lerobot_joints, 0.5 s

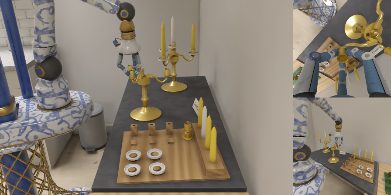R joints 43 3 19 115 2 61 -20, 392 -135 263, 4 4 -100, 100 -9 4, 21, tips 0 -18 145, 16 9 145, -16 10 144. Torso joints 536. Base. Camera 74 -1270 653, 29 87 -40, 94 -34 -6
{"j1.pos": 43.3, "j2.pos": 2.6, "j3.pos": 19.5, "j4.pos": 115.1, "j5.pos": 2.5, "j6.pos": 61.3, "j7.pos": -19.7, "grip.pos": 15, "thumb_x.pos": 0.0, "thumb_y.pos": -18.4, "thumb_z.pos": 144.6, "index_x.pos": 16.3, "index_y.pos": 9.4, "index_z.pos": 144.9, "middle_x.pos": -16.1, "middle_y.pos": 9.9, "middle_z.pos": 144.4, "t1.pos": 536.0, "forward.pos": 0.0, "left.pos": 0.0, "turn_left.pos": 0.0}

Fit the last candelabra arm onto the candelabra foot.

{"j1.pos": 42.5, "j2.pos": 1.9, "j3.pos": 19.9, "j4.pos": 117.1, "j5.pos": 3.2, "j6.pos": 60.1, "j7.pos": -19.0, "grip.pos": 5, "thumb_x.pos": 0.0, "thumb_y.pos": 4.2, "thumb_z.pos": 131.7, "index_x.pos": -12.6, "index_y.pos": -7.5, "index_z.pos": 123.3, "middle_x.pos": 11.5, "middle_y.pos": -6.9, "middle_z.pos": 123.9, "t1.pos": 536.0, "forward.pos": -0.1, "left.pos": 0.2, "turn_left.pos": 0.0}
